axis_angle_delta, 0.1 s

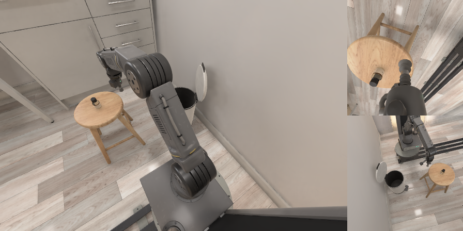R 629 71 566, 6 2 -100, -86 -50 -6, 40. Camera 2 113 1068, 51 -32 -80, -53 -85 0

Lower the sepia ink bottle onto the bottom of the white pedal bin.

position: 1.7 4.8 0.8; rotation: 0.28 -0.96 0.07 0.6
